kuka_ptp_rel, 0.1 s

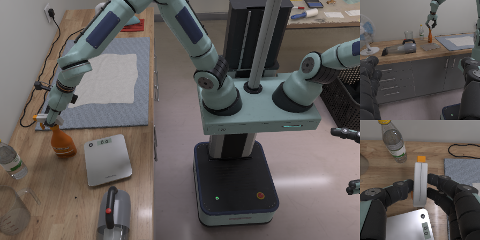R joints 120 5 63 102 -64 46 143, 253 -832 212, -2 -54 -84, -100 4 0, 18, tips 0 -21 176, 15 20 178, -15 20 178. L joints 6 29 -3 95 22 105 -67, 552 80 313, -17 -96 -21, -99 17 2, 152, tips 0 92 177, 15 -91 178, -15 -91 178. Torso joints 541. Camera 978 -405 972, -67 4 -74, 6 100 0

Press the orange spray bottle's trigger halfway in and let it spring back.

R: PTP_REL {A1 0.69, A2 -1.20, A3 -0.05, A4 -1.08, A5 3.26, A6 0.45, A7 -3.38}
R: GRIP(3.4)
L: PTP_REL {A1 -0.67, A2 -0.33, A3 -0.01, A4 0.77, A5 0.80, A6 -0.98, A7 0.42}
